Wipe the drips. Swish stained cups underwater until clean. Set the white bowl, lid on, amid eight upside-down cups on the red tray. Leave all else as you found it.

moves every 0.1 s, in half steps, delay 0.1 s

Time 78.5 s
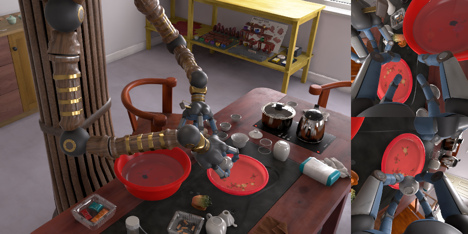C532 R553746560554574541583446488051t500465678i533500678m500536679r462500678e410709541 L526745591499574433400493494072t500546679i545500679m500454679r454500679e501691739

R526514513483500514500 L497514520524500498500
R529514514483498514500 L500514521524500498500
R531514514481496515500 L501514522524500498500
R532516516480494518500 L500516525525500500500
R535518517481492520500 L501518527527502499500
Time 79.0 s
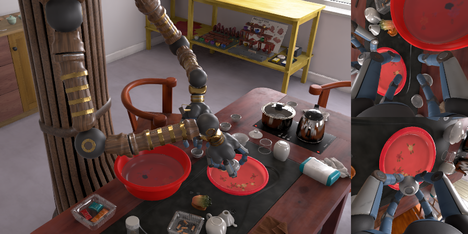C532 R561751563540587528591459498051t500465678i533500678m500536679r462500678e427703530 L526749597501587451400497492072t500546679i545500679m500454679r454500679e505691735

R539518517481490520500 L501520527529504498500
R540520518481488523500 L502520529531506498500
R543522519481488523500 L501522530532506500500
R546522520481486523500 L502522531532506500500
R544522521481484523500i494501497m501492497r506499498 L499522531531508498500
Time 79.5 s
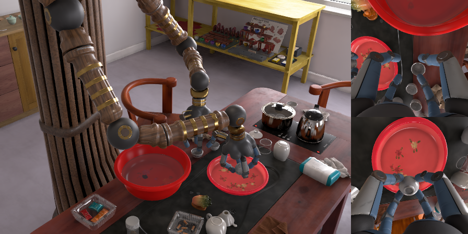C532 R572758568518597514597480514051t500465678i533500678m500536679r462500678e456688525 L527756606500597476400499496072t500546679i545500679m500454679r454500679e514689727

R540518518481482520500 L500520528530508499500
R533516518484484516500 L499516523525508500500
R523510512488490511500 L500510516518506499500
R513506506492494507500 L499506510511504499500
R504502502
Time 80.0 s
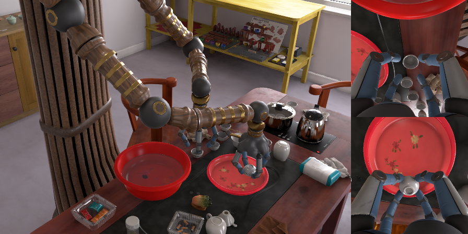C532 R581763572500600501596500528051t500465678i533500678m500536678r462500678e482674536 L528761613500600498400500503072t500546679i545500679m500454679r454500679e522687718

L496500500502500499500
R496496498499500498500
R497498499
hold
hold
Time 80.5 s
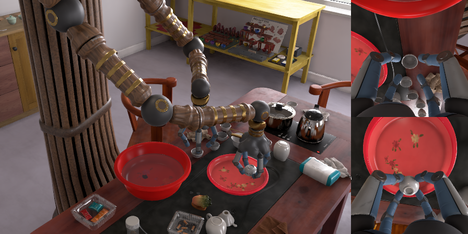C532 R581763572500600500596500529051t500465678i533500678m500536678r462500678e484673538 L528761613500600500400500503072t500546679i545500679m500454679r454500679e522687717

R498498497 L497498499
L496498498
R496498498
Rt500505498i495501498r506500498
hold
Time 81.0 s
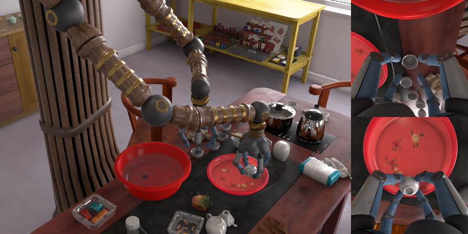C532 R581763572500600500596500529051t500465678i533500678m500536678r462500678e484673538 L528761613500600500400500503072t500546679i545500679m500454679r454500679e522687717

Li499500500m500501500r502500500
R498502501 L497504499t500498500i497500499m500503499r504500499
R500512500 L497512499t500495499i492500498m500508498r509500498
R500524500 L498522501t500498499i497500499m500502499r503500499
R500534500 L498534501t500500501i501500500m500500501r498500500e500502496
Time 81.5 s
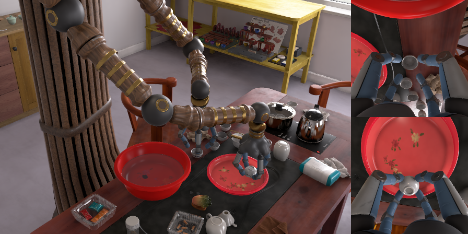C532 R582766572500600500596500529051t500465678i533500678m500536678r462500678e485673538 L528763613500600500400500503064t500542678i541500678m500459678r460500678e522688717

R498538501 L497538499t500501501i503500501r496500501
R498534501 L497534499500500500500
R497524499 L498526501
R496512500 L498516501
R496504500 L497508499
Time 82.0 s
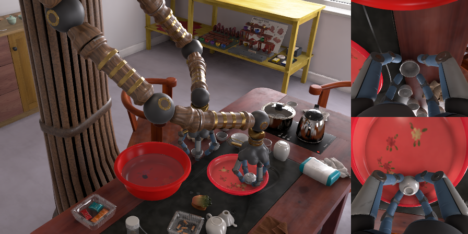C532 R582774572500600500596500529051t500465678i533500678m500536678r462500678e486674543 L528772613500600500400500503067t500543679i543500679m500457679r457500679e521689716

hold
R497498499
hold
Rr505499499 Lt500499500m500501500r501500500
Rt500502499i498501499m500496499r503500499 Lt500494500i496500500m500506500r505500500
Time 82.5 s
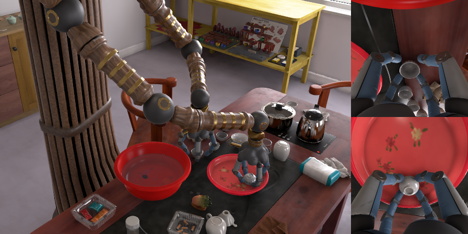C532 R582775572500600500596500529051t500465678i533500678m500536678r462500678e486674543 L528773613500600500400500503067t500543679i543500679m500457679r457500679e520689716

R497498499500502500500t500499500i501500500m500501500r500500499 L497498499500502500500
R497498499499502498500r499500500e503494498 Lt500494500i495500500m500506500r505500500
R496496500497498495500t500499500i502500500m500502500r498500500 L498498501500500500500t500494500i495500500m500506500r505500500
R496492500493498488500t500498500m500502500r498500500 L498498501500498500500t500494500i495500500m500506500r505500500
R493490499492500482500 Lt500494500i495500500m500506500r505500500
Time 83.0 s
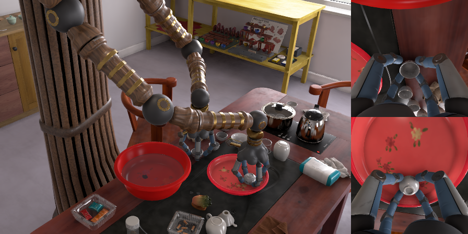C532 R582774572503600498596498529054t500464679i535500678m500538679r461500678e485674542 L528773613500600500400500504050t500534679i537500679m500465679r464500679e520689716

R491488500488500475500t500498500i503500500 Lt500500499i495500500m500501499r505500500
R494488501483500470500t500498500r501500500 L497496499i495500500r500500499
R495488503483500470500 L499488498i495500500r500500499
R498488501485500469500i502500500 L499476498t500494499i497500499m500507498r506500498
R503490498487500473500i501500501r500500501e473516490 L495462496t500491498i494500497m500511497r511500497
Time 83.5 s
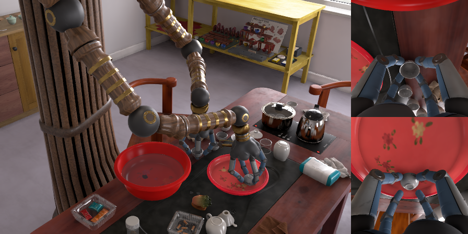C532 R582771572527595485593478531059t500461679i538500678m500539679r460500678e473682535 L528771613500600500400500503050t500535679i532500679m500465679r465500679e520689717

R509494495488500479500 L489446493
R515494489492500486500 L481434483
R519496489496500493500 L470430471i494500497r509501496e516498468
R520496486498500497500 L458428459m499510496e517500453
R515496489 L453426453
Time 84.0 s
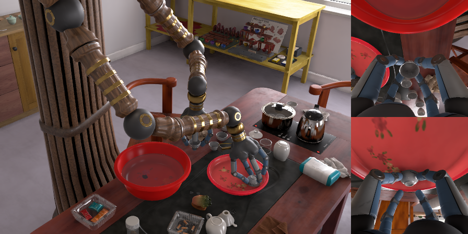C532 R587770570540589478589468533059t500461679i539500679m500539679r460500679e470685534 L523755608500600499400500503047t500532679i532500679m500466680r466499679e523688714

R506490494 L445430448e515502434
R497480499 L442438446e545476426
R488470500503500498500 L437452442e570450416
R482462497508498498500 L436468435e567444407
R471458489513498499500 L430484429e531472404
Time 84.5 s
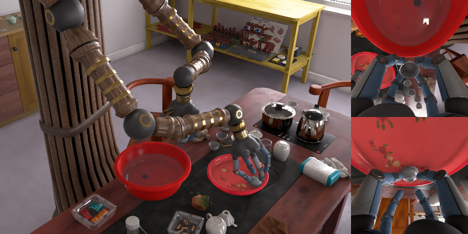C532 R587765569541589480588466532059t500461679i539500679m500539679r460500679e470684532 L508739594500600500400500503047t500532679i532500679m500466679r466499679e532683695

R460460482521498500500 L427496429e495502406
R448466474530498499500 L423506429e476514410
R444470470534498499500 L425512430i493499497r509502496e471514413
R446474471534498499500 L433516435e470512423
R453478474530498499500 L442518443e471510433
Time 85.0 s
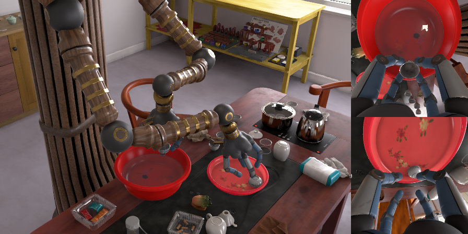C532 R575756563543590502587458525059t500461679i539500679m500539679r460500679e452688520 L488739574500600501400500503047t500533679i532500679m500466679r466500679e532682669

R466482480522498499500 L456514459e477506451
R477488488516498500500 L472510475
R486494496 L487504489
R495498503503500501500
R499498503
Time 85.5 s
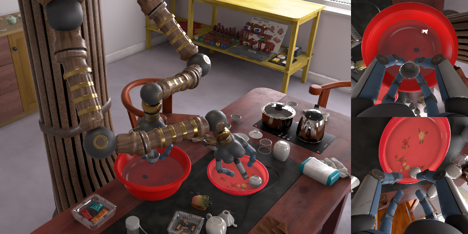C532 R568752559543589517587454519059t500461679i539500679m500539679r460500679e438692516 L479742565500600500400500503047t500533679i532500679m500466679r466500679e527684657

hold
L498500501
hold
R497498502 L498502501
R492496498504500500500 L497512502
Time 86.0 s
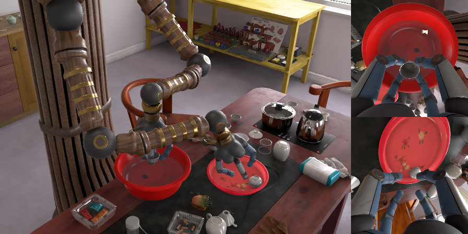C532 R568752559543589517587454519059t500461679i539500679m500539679r460500679e438692516 L479743565500600500400500503047t500533679i532500679m500466679r466500679e527684657

R482492492512500500500 L490528503
R468486484520498498500 L486548503
R458480478524498498500 L481562504e484514504
R454478476529498498500 L480568505e483514503
R453478474530498499500 L481568504e480516502
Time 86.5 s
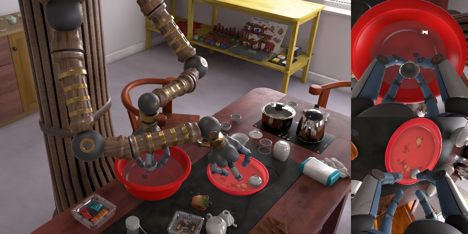C532 R560749556544584531586451512059t500461679i539500679m500539679r460500679e429694515 L476755565500600500400500503047t500533679i532500679m500466679r466500679e523687658

R453478474530496499500 L483564498
R452478477531496498500 L491552492i494500497m500510496r509500496
R452480477532498500500e457502497 L506532478
R451480475531498501500e462502498 L523514471
R452478472530496499500 L539504480
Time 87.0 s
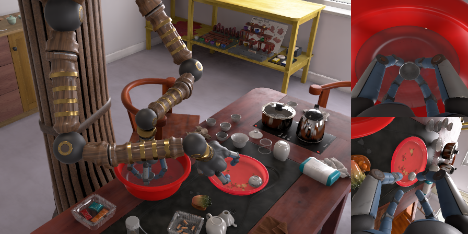C532 R548743549545572554585448499059t500461679i539500679m500539679r460500679e413696515 L475768562500600500400500503047t500533679i532500678m501466679r466499679e518690656

R453478474531496498500 L547500498
R452480477531496498500 L543498524e522492527
R453480478530496499500 L529498543e520496539
R452480477530496499500 L505498550e510504542
R449480476530496499500 L481498548
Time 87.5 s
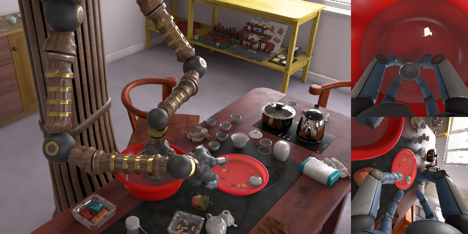C532 R535737542544553572584448486059t500461679i539500679m500539679r460500679e403699518 L485769565500600500400500503047t500533679i532500678m501466679r467499679e523688661

R449480476530496499500 L461500532
R451480475531496498500 L451500512
R454480476531498498500 L453500486
R452480477530498499500 L467500466e484500452
R452480477530496499500 L490498455e493490447
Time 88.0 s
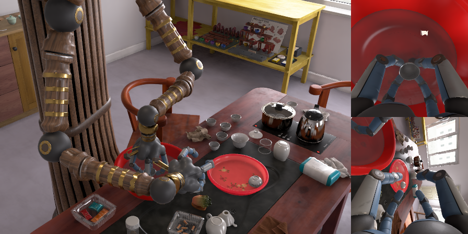C532 R522731535544530585584452473059t500461679i539500679m500539679r460500679e398701522 L475769568500600500400500503047t500533679i532500678m501466679r467499679e519692664

R453482478530496499500 L514498455
R454482480530496499500e497496495 L535498469
R457482481529496498500 L547498489
R463484484522496499500 L546498515
R473488490516498500500 L535500538
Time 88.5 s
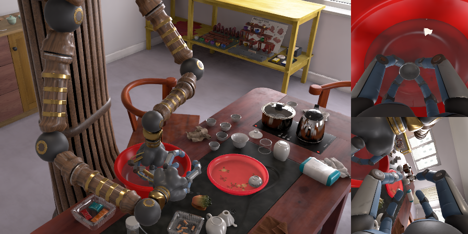C532 R510725529542505591584460463059t500461679i539500679m500539679r460500679e396701524 L482769560500600500400500503047t500533679i532500678m501466679r467499679e520689656

R485492497509498500500 L512498549e513504543
L489498550e506506535
L468500537e495508519
L453500518e486510499
L450500494
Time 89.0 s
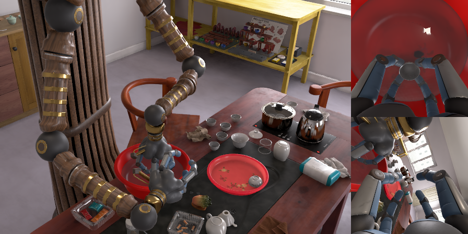C532 R507724528541500591584462462059t500461679i539500679m500539679r460500679e396701524 L480769570500600499400500503047t500533679i532500678m501466679r467499679e522691666

L461500472
L482500457
L504498454
L529498465e508484470
L543498482e517484490
